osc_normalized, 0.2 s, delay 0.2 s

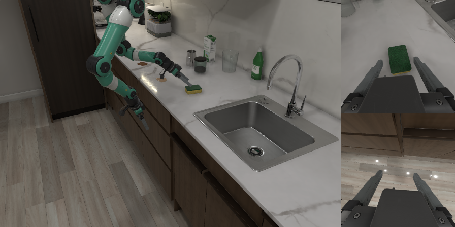R 20 -191 865, 33 14 -93, 2 -99 -14, 80. L 383 -48 986, 70 -20 -69, -28 -96 0, 80. Base. Camera -413 -1462 1715, 37 78 -51, 90 -44 -2

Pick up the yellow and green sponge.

[0.000, 0.000, 0.000, 0.000, 0.000, 0.000, -1.00, 0.058, -0.015, -0.108, 0.010, 0.063, 0.031, -1.00, 0.000, 0.000, 0.000]
